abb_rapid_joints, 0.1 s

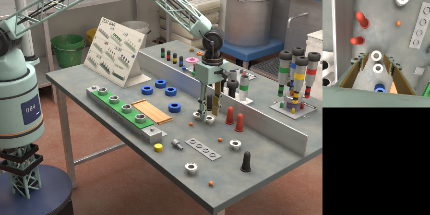R joints -11 57 72 0 51 40, 973 189 54, 0 -1 -100, -48 -88 0, 61. Torso joints 123. Base. Camera 1433 -1360 939, -36 80 -47, 91 41 0
MoveAbsJ [-11.5,56.6,72.2,-0.4,51.1,40.3], vmax, fine, tool0;
g_MoveTo 61.3;
Set_torso [123.4];
Set_base [0.0,0.0,0.0];

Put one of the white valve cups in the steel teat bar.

MoveAbsJ [-11.3,56.9,72.4,-0.2,50.5,40.0], vmax, fine, tool0;
Set_base [0.1,0.1,0.0];
